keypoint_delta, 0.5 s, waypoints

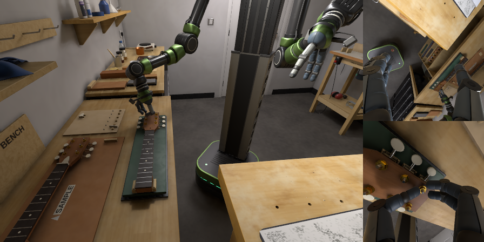R -203 504 818, -11 99 10, -73 -15 66, 12, tips 0 -15 129, 12 13 130, -12 15 131. L 397 208 573, -24 96 -17, -78 -29 -56, 126, tips 0 75 145, 12 -74 147, -12 -74 147. Base. Camera 557, -1 56 83, 100 2 0

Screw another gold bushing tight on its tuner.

R508499517498500495500502423t500501500i500501500m500500500 L500500500501500500501500500
